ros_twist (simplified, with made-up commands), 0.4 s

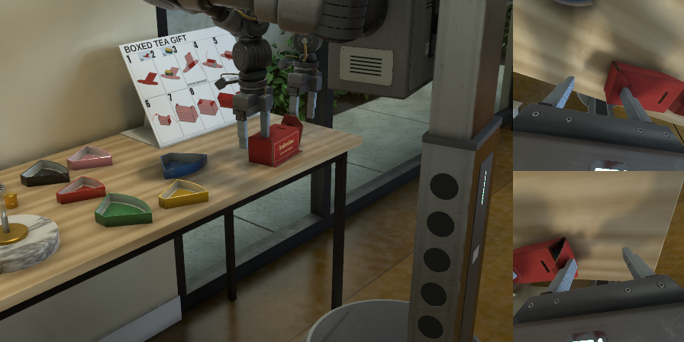R 355 -119 70, 0 13 -99, -1 -99 -13, 84. L 357 121 80, 0 -1 -100, -1 -100 1, 84. Base. Camera -482 1398 624, 51 -77 -38, -84 -54 -2

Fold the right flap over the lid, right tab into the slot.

right_twist: {linear: {x: -0.001, y: 0.060, z: 0.013}, angular: {x: 0.01, y: 0.00, z: 0.00}}
right_gripper: {position: 0.084}
left_twist: {linear: {x: 0.000, y: 0.000, z: 0.000}, angular: {x: 0.00, y: 0.00, z: 0.00}}
left_gripper: {position: 0.084}
cmd_vel: {linear: {x: 0.000, y: 0.000}, angular: {z: 0.000}}
